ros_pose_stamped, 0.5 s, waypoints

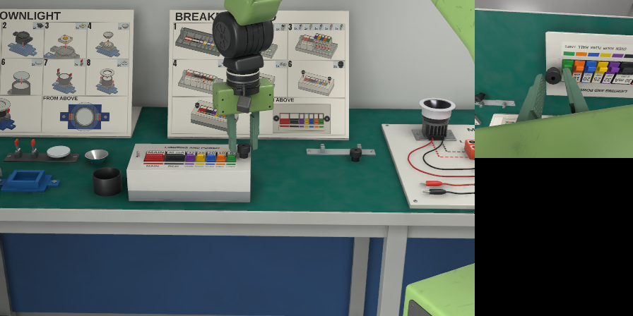R 849 97 80, -1 0 -100, 19 98 0, 33. Base. Camera -427 755 744, 81 -41 -43, -45 -89 0
pose: {position: {x: 0.8489, y: 0.0970, z: 0.0798}, orientation: {x: -0.097, y: -0.995, z: 0.001, w: 0.004}}
gripper: {position: 0.0326}
base: {forward: 0.0000, left: 0.0000, turn_left: 0.000}

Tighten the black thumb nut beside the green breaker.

pose: {position: {x: 0.8484, y: 0.0968, z: 0.0800}, orientation: {x: -0.449, y: -0.893, z: 0.000, w: 0.004}}
gripper: {position: 0.0146}
base: {forward: -0.0003, left: -0.0004, turn_left: -0.001}
